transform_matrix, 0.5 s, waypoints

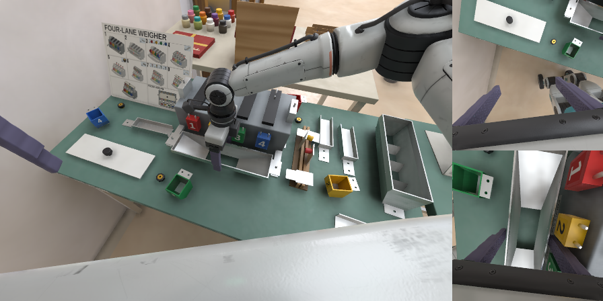R 455 -36 858, 0 0 -100, 90 -43 0, 99. L 320 335 1090, 0 0 -100, 0 -100 0, 128. Base. Head -7 56. Camera 141 -9 1346, 56 -7 -83, -12 -99 0
right matrix: 0.433 0.902 0.001 0.455 0.902 -0.433 -0.001 -0.036 0.000 0.001 -1.000 0.858; gripper: 0.099
left matrix: 1.000 0.003 0.000 0.320 0.003 -1.000 -0.003 0.335 0.000 0.003 -1.000 1.090; gripper: 0.128
base: 0.000 0.000 0.000
head: -0.121 0.977

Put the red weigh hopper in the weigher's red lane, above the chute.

right matrix: 0.432 0.902 0.003 0.455 0.902 -0.432 -0.001 -0.036 0.000 0.003 -1.000 0.885
left matrix: 1.000 -0.005 0.000 0.320 -0.005 -1.000 -0.003 0.335 0.000 0.003 -1.000 1.091
head: -0.120 0.975
